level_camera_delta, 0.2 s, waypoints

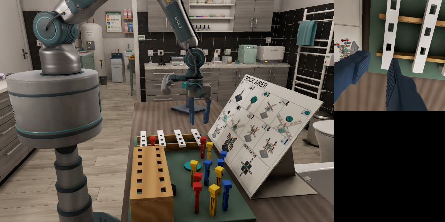R 108 324 865, 2 100 0, -100 2 8, 33. Base. Camera 413, 0 31 95, 100 1 0

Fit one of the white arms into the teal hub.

R498515471500482502500 B500500500
